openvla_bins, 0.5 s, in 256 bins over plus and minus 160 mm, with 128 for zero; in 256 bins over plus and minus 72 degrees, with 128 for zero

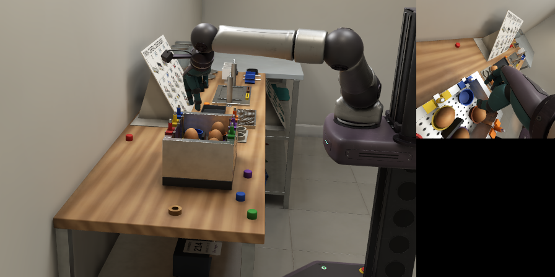R -40 -103 1583, 9 93 36, -32 -31 89, 28, tips 15 17 125, 15 76 126, 6 44 74, -10 41 65, -22 39 59. Base. Camera 593, 3 -94 -33

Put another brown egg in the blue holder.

135 110 233 138 113 104 74 128 128 128 128 128 128 128 128 128 128 127 128 128 128 128 128 128 128
